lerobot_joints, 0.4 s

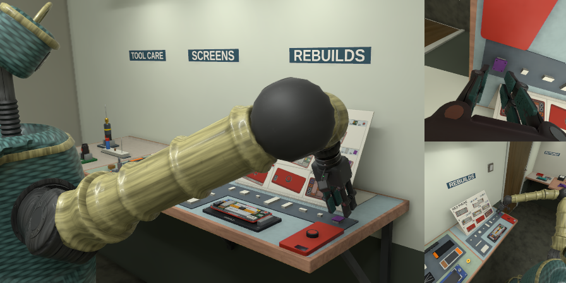R joints 149 57 29 113 -83 -54 40, 741 -392 48, 42 2 -91, -7 100 0, 33. Torso joints 443. Camera -222 -1063 494, 61 76 -23, 77 -63 -4
{"j1.pos": 148.6, "j2.pos": 57.1, "j3.pos": 29.3, "j4.pos": 113.3, "j5.pos": -83.0, "j6.pos": -54.1, "j7.pos": 40.5, "grip.pos": 29, "t1.pos": 443.0}

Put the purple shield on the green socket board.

{"j1.pos": 148.3, "j2.pos": 57.1, "j3.pos": 28.8, "j4.pos": 113.6, "j5.pos": -83.7, "j6.pos": -53.4, "j7.pos": 41.0, "grip.pos": 29, "t1.pos": 443.0}
